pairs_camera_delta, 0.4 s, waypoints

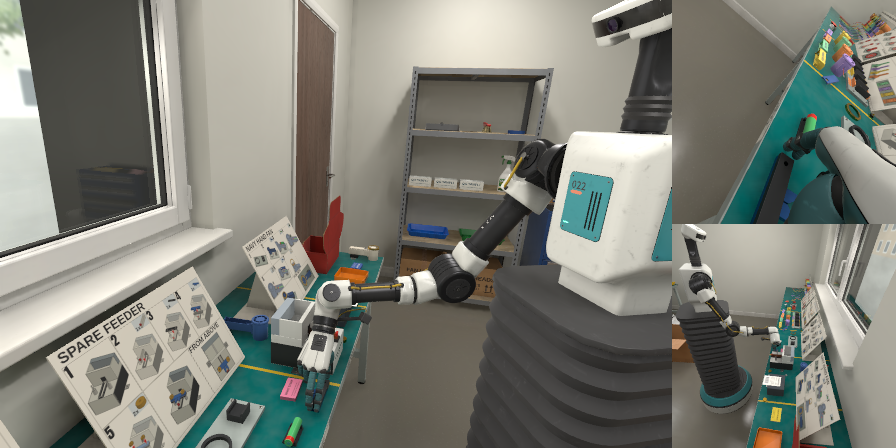R -38 412 920, -5 97 25, -25 23 -94, 96, tips 15 -12 123, 24 107 124, 6 106 125, -10 42 58, -22 41 53. Base. Camera 1424, 4 -96 -27

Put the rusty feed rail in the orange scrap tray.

position x=+1 y=-13 z=-3 rotation rx=+0.3 ry=-0.4 rz=-0.5 thumb thumb_x=+0 thumb_y=+0 thumb_z=+0 index index_x=+0 index_y=-2 index_z=+1 middle middle_x=+0 middle_y=+1 middle_z=+0 ring ring_x=+0 ring_y=-1 ring_z=+5 little little_x=+1 little_y=-2 little_z=+5 | base forward=+0 left=+0 turn_left=+0.0
